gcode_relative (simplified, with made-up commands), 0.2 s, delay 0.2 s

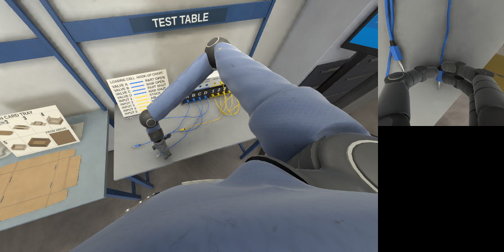R 480 54 7, -1 2 -100, -91 -41 0, 5, tips 0 -17 159, 15 10 161, -15 13 160. Base. Head -17 57. Camera 124 -24 846, 51 -16 -84, -29 -96 0

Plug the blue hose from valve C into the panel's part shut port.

G91 G1 X0.6 Y-0.7 Z8.6 A0.0 B0.0 C0.0 S0.0
M100 (thumb) 0.0 6.5 -5.3
M100 (index) 0.0 -6.4 -3.4
M100 (middle) 0.0 -6.0 -3.8
